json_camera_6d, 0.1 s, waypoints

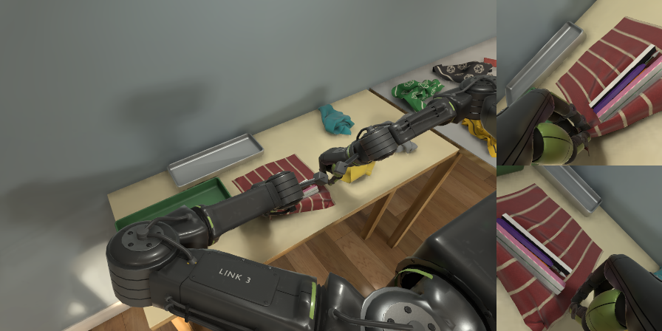R 237 46 867, 8 73 68, -60 -51 61, 0, tips 15 43 122, 17 53 124, 7 45 63, -10 43 56, -22 42 51. L 57 125 799, 5 74 67, 37 61 -70, 0, tips 20 -49 122, 24 -60 127, 5 -45 121, -11 -43 56, -22 -41 51. Base. Camera 1515, -2 -68 -74
{"right": {"position": [0.237, 0.046, 0.867], "rotation": [-0.794, 0.459, -0.398, -0.603, -0.512, 0.612], "gripper": 0.000, "thumb": [0.015, 0.043, 0.122], "index": [0.017, 0.053, 0.124], "middle": [0.007, 0.045, 0.063], "ring": [-0.010, 0.043, 0.056], "little": [-0.022, 0.042, 0.051]}, "left": {"position": [0.057, 0.125, 0.799], "rotation": [0.927, -0.286, 0.242, 0.371, 0.611, -0.700], "gripper": 0.000, "thumb": [0.020, -0.049, 0.122], "index": [0.024, -0.060, 0.127], "middle": [0.005, -0.045, 0.121], "ring": [-0.011, -0.043, 0.056], "little": [-0.022, -0.041, 0.051]}, "base": [0.000, 0.000, 0.000]}

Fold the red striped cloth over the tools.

{"right": {"position": [0.237, 0.046, 0.867], "rotation": [-0.794, 0.460, -0.398, -0.603, -0.505, 0.618], "gripper": 0.000, "thumb": [0.015, 0.042, 0.124], "index": [0.017, 0.053, 0.126], "middle": [0.006, 0.043, 0.074], "ring": [-0.010, 0.040, 0.066], "little": [-0.021, 0.039, 0.059]}, "left": {"position": [0.056, 0.124, 0.799], "rotation": [0.927, -0.285, 0.242, 0.371, 0.610, -0.700], "gripper": 0.000, "thumb": [0.017, -0.058, 0.118], "index": [0.022, -0.046, 0.122], "middle": [0.005, -0.044, 0.120], "ring": [-0.011, -0.043, 0.056], "little": [-0.022, -0.041, 0.051]}, "base": [0.000, -0.001, 0.000]}
